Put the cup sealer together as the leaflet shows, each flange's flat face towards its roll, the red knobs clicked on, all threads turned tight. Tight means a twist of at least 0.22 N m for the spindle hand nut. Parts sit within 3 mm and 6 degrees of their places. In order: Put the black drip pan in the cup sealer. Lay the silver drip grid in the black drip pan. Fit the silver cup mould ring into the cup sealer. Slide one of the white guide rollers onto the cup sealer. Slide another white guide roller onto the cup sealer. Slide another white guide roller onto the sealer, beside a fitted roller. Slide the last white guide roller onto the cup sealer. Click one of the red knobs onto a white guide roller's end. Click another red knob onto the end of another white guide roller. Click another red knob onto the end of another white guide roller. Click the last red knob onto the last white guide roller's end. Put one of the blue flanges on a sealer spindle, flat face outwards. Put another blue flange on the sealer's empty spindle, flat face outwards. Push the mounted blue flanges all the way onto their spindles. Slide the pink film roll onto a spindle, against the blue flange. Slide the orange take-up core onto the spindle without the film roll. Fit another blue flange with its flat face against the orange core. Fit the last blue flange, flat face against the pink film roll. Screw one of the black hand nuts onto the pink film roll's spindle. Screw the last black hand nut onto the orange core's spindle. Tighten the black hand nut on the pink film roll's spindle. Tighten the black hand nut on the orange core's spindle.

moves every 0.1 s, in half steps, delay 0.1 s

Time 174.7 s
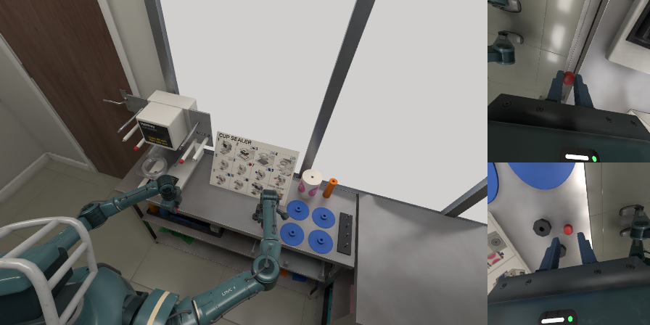C550 R534761379500600500468500405032e524696306 L427762395501600500524500597020e359719363

hold
hold
hold
hold
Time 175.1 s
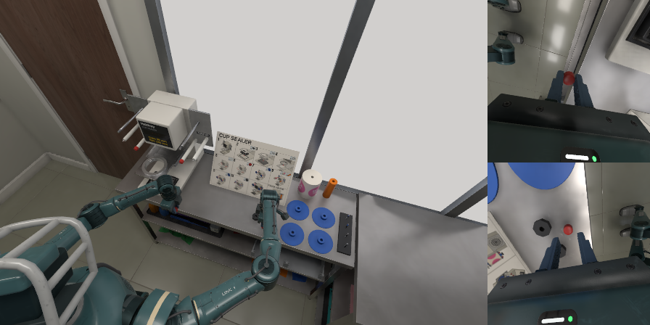C550 R534761379500600500468500405032e524696306 L427762395501600500524500597020e359719363

hold
hold
hold
hold
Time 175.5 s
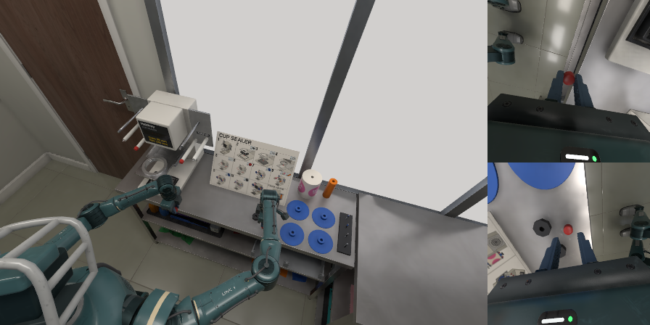C550 R534761379500600500468500405032e524696306 L427762395501600499524500597020e359719363

hold
hold
hold
R500510500
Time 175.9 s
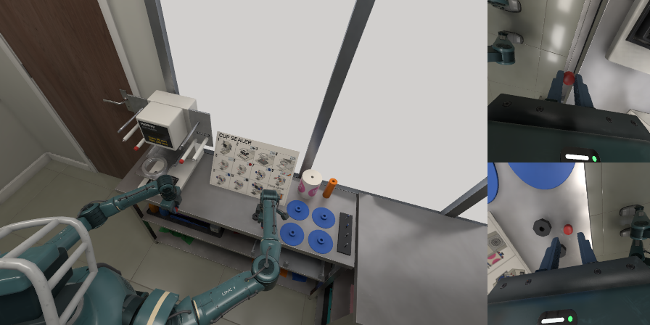C550 R534761379500600500468500405032e524696306 L427762395501600499524500597020e359719363

R500522500
R500540500
R502552501
R502550501
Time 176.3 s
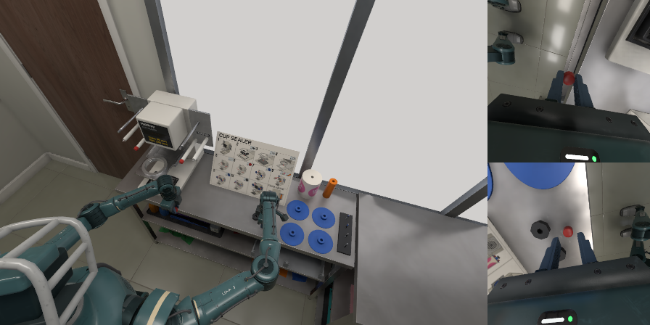C550 R534766379500600500468500405032e524698306 L427762395501600500524500597020e359719363

R501536503
R499518502
hold
R501500498
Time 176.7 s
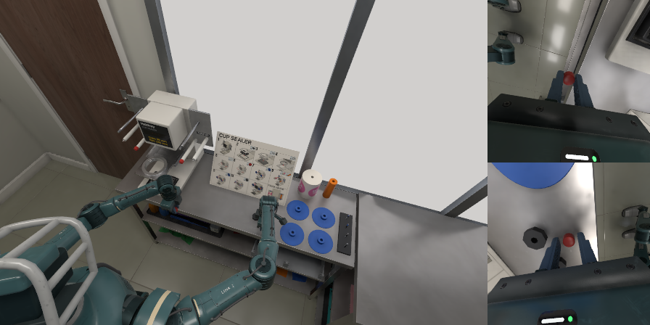C550 R534773379500600500468500405032e522701308 L427762395501600500524500597020e359719363

hold
hold
hold
hold
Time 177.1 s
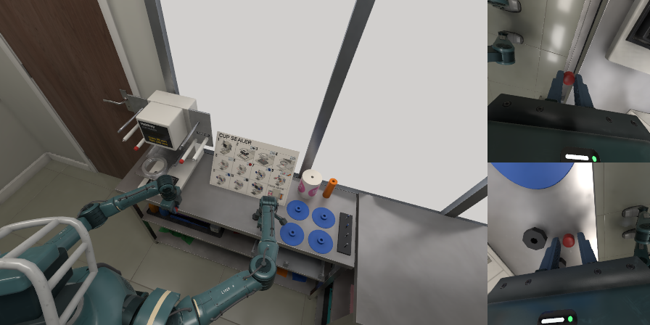C550 R534773379500600500468500405032e522701307 L427762395501600499524500597020e359719363

hold
hold
hold
hold
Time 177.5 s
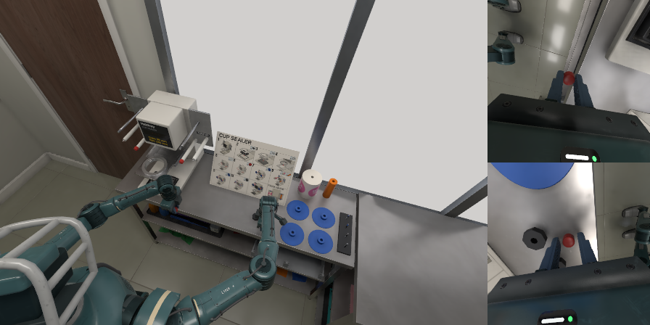C550 R534773379500600500468500405032e522701307 L427762395501600499524500597020e359719363

hold
hold
R500500500500500500468
hold
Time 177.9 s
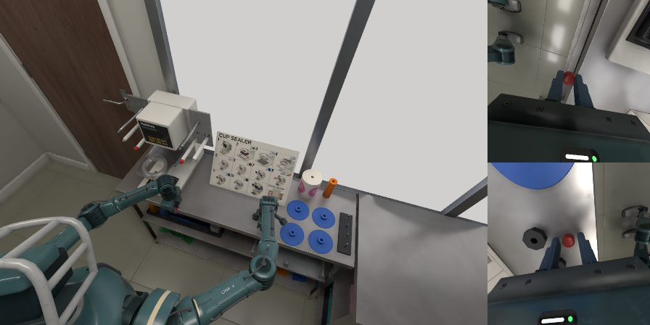C550 R534773379500600500468500405032e522701307 L427762395501600499524500597020e359719363

hold
hold
hold
hold
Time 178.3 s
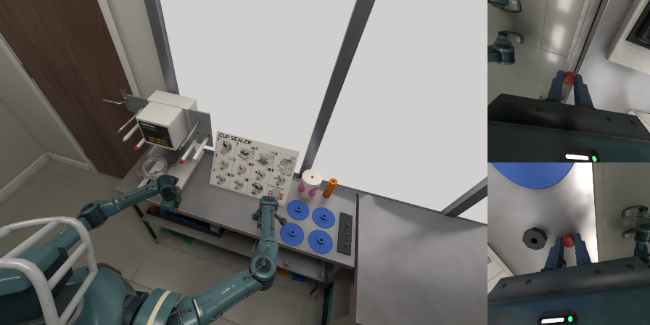C550 R534773379500600500468500405020e522701307 L427762395501600499524500597020e359719363

hold
hold
hold
hold
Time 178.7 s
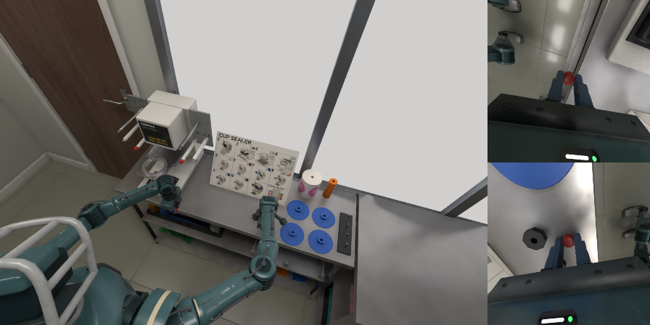C550 R534773379500600500468500405020e522701307 L427762395501600499524500597020e359719363

hold
hold
hold
R500484500 L495494502503500499500
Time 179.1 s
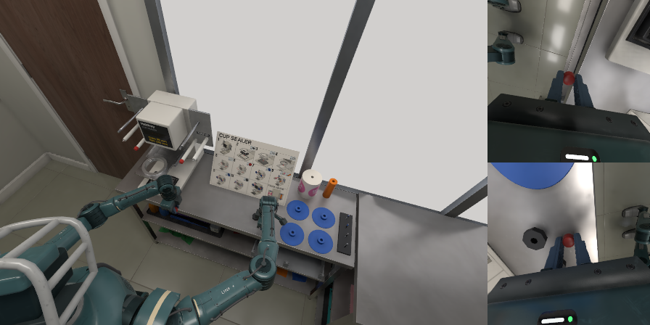C550 R534773379500600500468500405020e522701307 L427762395501600499524500597020e359719363

R499464502 L488488505508500498500
R490442506505500498500 L475476509514500496500
R477434513512500495500 L463466514519500494500
R456442526523500492500e516474475 L450450521527502492500
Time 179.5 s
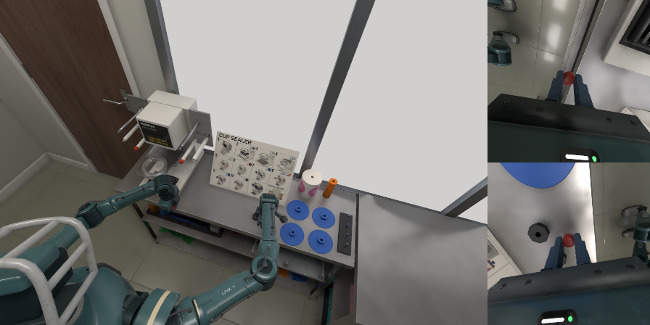C550 R532765380501600503468503405020e524697305 L423758396503600507524493597020e352719364

R437456537531500489500e514478474 L442442523533502490500
R428462541535500489500 L437436525535502489500
R425462542537500490500 L434434526537502490500
R427462543537500490500 L434432526537500490500
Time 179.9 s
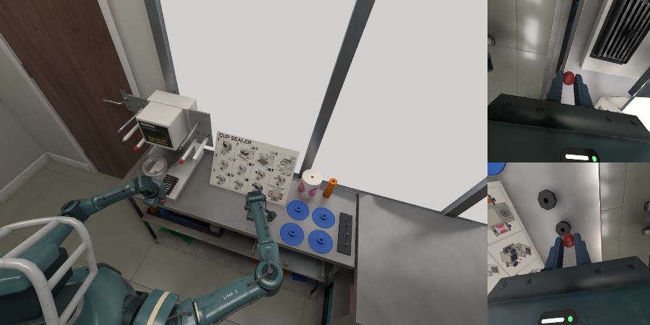C550 R521756387508597522469523408020e526694301 L412747400510596528524471593020e339718365

R424462543538500489500 L433430528537500490500
R425462542536500488500 L436432527535502489500
R425460542536500488500 L435434528537502490500
R425460542538500489500 L437442537537500490500
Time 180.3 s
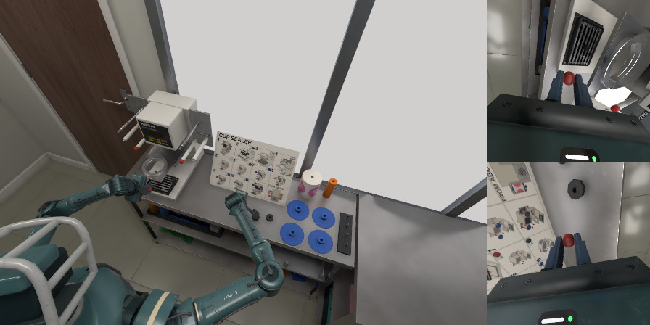C550 R505748396515587547472549418020e526694301 L398732406517584552521445581020e321715363

R425460542538500489500 L439452546537500490500
R425460542538500489500e476506540 L441464559538502489500
R425458542536500488500e476502541 L442474569538502489500
R426456540536500488500 L444480574538502489500
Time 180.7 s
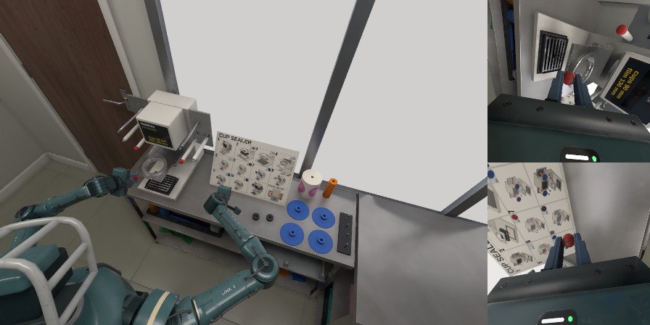C550 R487738405523567571478574437020e521695310 L383721417524562575516421560020e302713354

R427456538536500488500 L445486577537502490500
R427456538538500489500 L446486580538502489500
R426458537538500489500 L447486578538500489500
R425458539539500487500 L446486580538500489500
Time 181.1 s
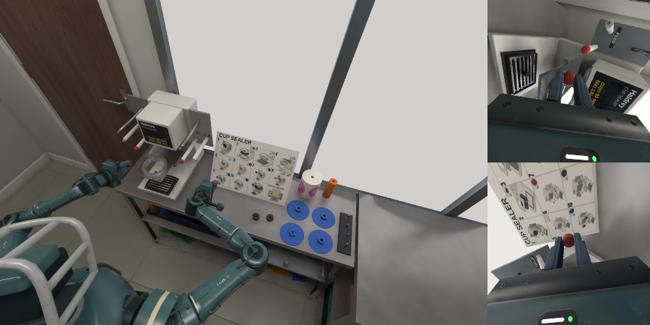C550 R474730413527547584485588456020e515698318 L373718432528541587511409539020e295715348

R426456537537502486500e442510553 L448486576538502489500
R426456535536500488500 L449488570535502489500
R431458531533500488500 L457488559530502491500
R444468524528500490500 L469490545522500493500
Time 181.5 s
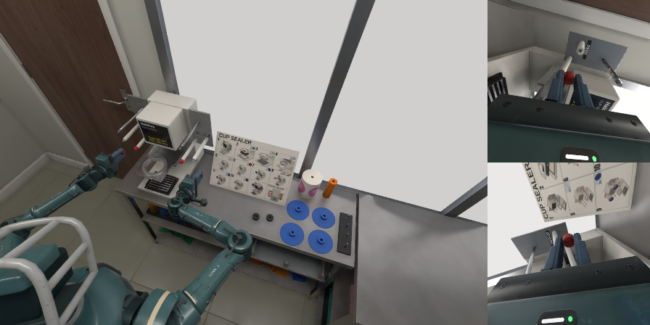C550 R456720422531516594494599485020e500701331 L360715450531511594503401510020e294721343

R456474519522500493500 L478494532516500495500
R473482513514500496500 L486498517
R485490508508500498500 L494498506504500497500
hold
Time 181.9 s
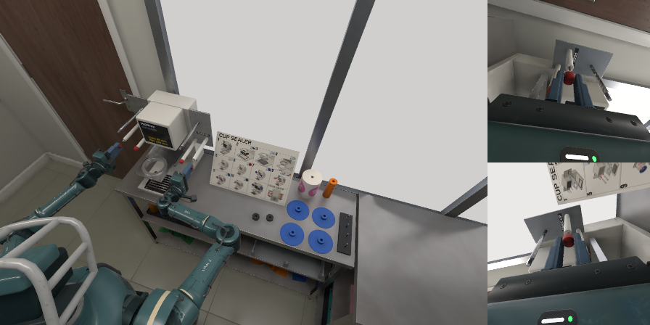C550 R448715425531503595498600498020e494703335 L356714455532501595500400501020e296724343

R497500501 L502500501
hold
L500500500
hold
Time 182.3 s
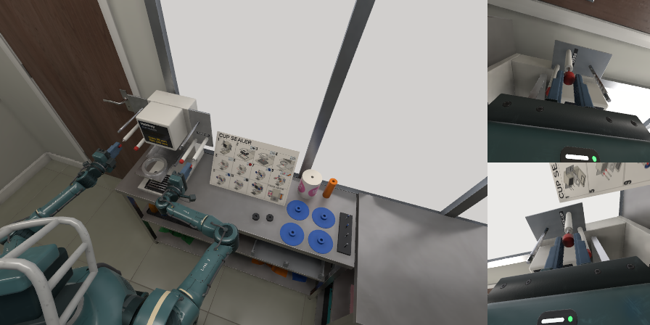C550 R447715426531501595499600500020e493703335 L356713456532500595499400500020e296724343

hold
hold
hold
hold
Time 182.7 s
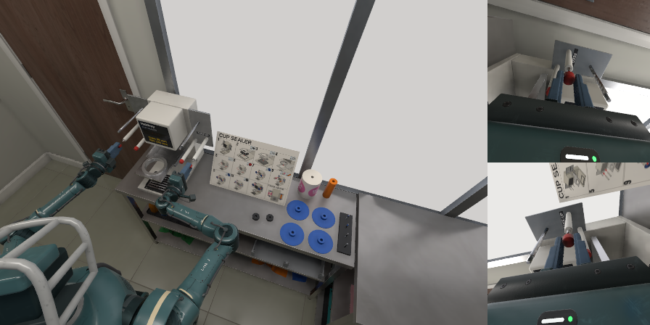C550 R447715426531501595499600499020e493703335 L356713455532500595499400500020e296724343

hold
hold
hold
hold
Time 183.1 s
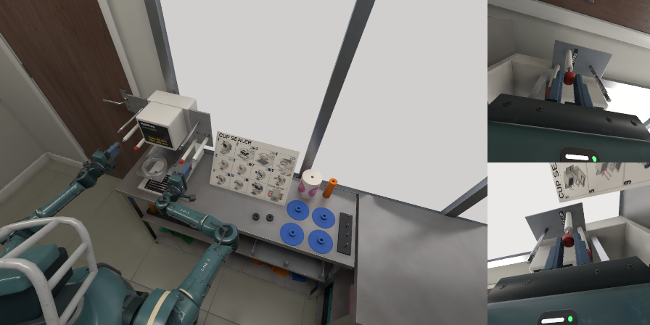C550 R447715426531501595499600499020e493703335 L356713455532500595499400500020e296724343

hold
hold
hold
hold
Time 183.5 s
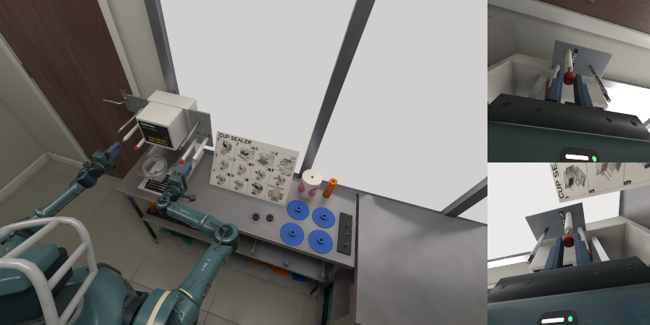C550 R447715426531501595499600499020e493703335 L356713455532500595499400500020e296724343

hold
hold
hold
hold
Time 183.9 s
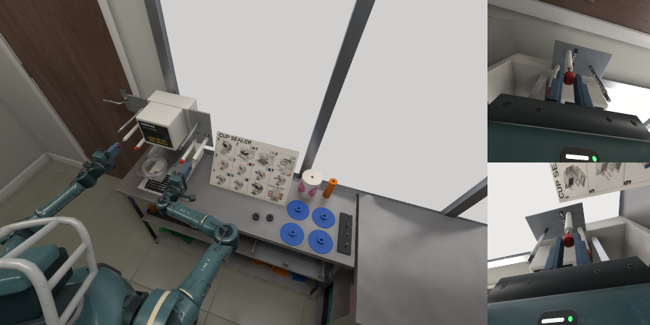C550 R447715426531501595499600499020e493703335 L356713455532500595499400500020e296724343

hold
hold
hold
hold
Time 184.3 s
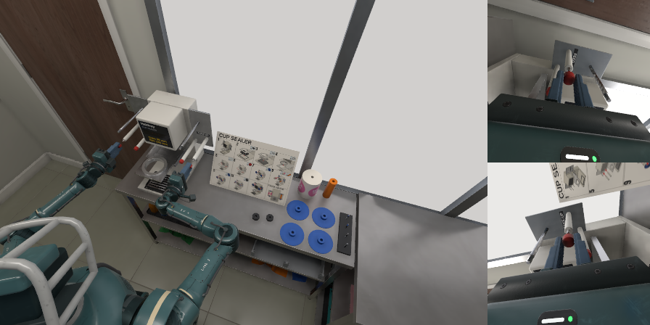C550 R447715426531501595499600499020e493703335 L356713455532500595499400500020e296724343

hold
hold
hold
hold
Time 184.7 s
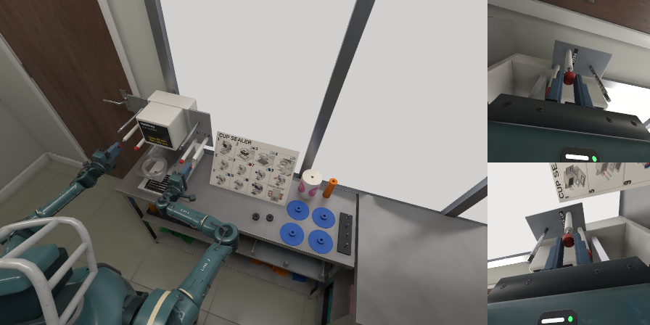C550 R447715426531501595499600499020e493703335 L356713455532500595499400500020e296724343

hold
hold
hold
hold
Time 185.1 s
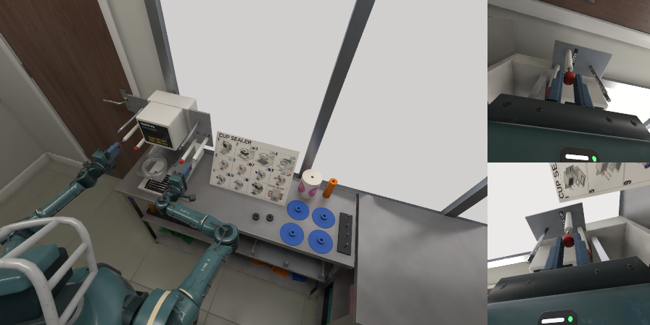C550 R447715426531501595499600499020e493703335 L356713455532500595499400500020e296724343

hold
hold
hold
hold
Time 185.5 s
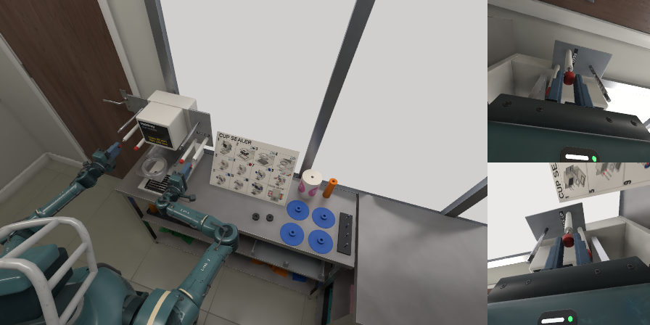C550 R447715426531501595499600499020e493703335 L356713455532500595499400500020e296724343

hold
hold
hold
hold
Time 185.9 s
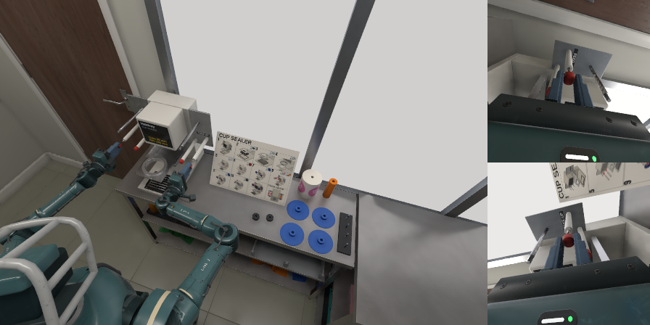C550 R447715426531501595499600499020e493703335 L356713455532500595499400500020e296724343

hold
hold
hold
hold
